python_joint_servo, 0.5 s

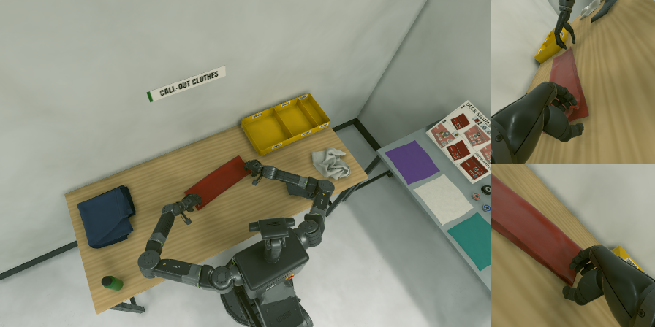R joints 56 51 -62 103 40 -52 38, 560 -204 37, 16 5 -99, 94 29 17, 38, tips 14 20 124, 21 73 125, 4 74 125, -13 74 122, -27 76 109. L joints 88 54 -104 93 121 -37 -53, 501 182 36, 5 -13 -99, -34 93 -14, 38, tips 15 -20 124, 21 -74 125, 4 -73 125, -13 -74 121, -27 -76 110. Torso joints 260. Base. Camera -142 262 1736, 40 -24 -88, -46 -89 4
right.servo_j([0.976, 0.883, -1.086, 1.802, 0.697, -0.914, 0.671])
right.gripper.move(0.038)
right.move_thumb(0.014, 0.020, 0.124)
right.move_index(0.021, 0.073, 0.125)
right.move_middle(0.004, 0.074, 0.125)
right.move_ring(-0.013, 0.074, 0.122)
right.move_little(-0.027, 0.076, 0.109)
left.servo_j([1.538, 0.944, -1.811, 1.621, 2.120, -0.640, -0.920])
left.gripper.move(0.038)
left.move_thumb(0.015, -0.020, 0.124)
left.move_index(0.021, -0.074, 0.125)
left.move_middle(0.004, -0.073, 0.125)
left.move_ring(-0.013, -0.074, 0.121)
left.move_little(-0.027, -0.076, 0.110)
torso.move(0.260)
base.move(0.000, 0.000, 0.000)

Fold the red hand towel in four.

right.servo_j([1.039, 0.919, -1.033, 1.862, 0.811, -1.012, 0.703])
right.gripper.move(0.044)
right.move_thumb(0.015, 0.017, 0.124)
right.move_index(0.021, 0.077, 0.125)
right.move_middle(0.004, 0.077, 0.125)
right.move_ring(-0.013, 0.077, 0.122)
right.move_little(-0.027, 0.079, 0.109)
left.servo_j([1.625, 0.953, -1.802, 1.592, 2.191, -0.768, -0.966])
left.gripper.move(0.049)
left.move_thumb(0.015, -0.016, 0.125)
left.move_index(0.021, -0.081, 0.125)
left.move_middle(0.005, -0.080, 0.125)
left.move_ring(-0.013, -0.079, 0.121)
left.move_little(-0.027, -0.080, 0.110)
torso.move(0.258)
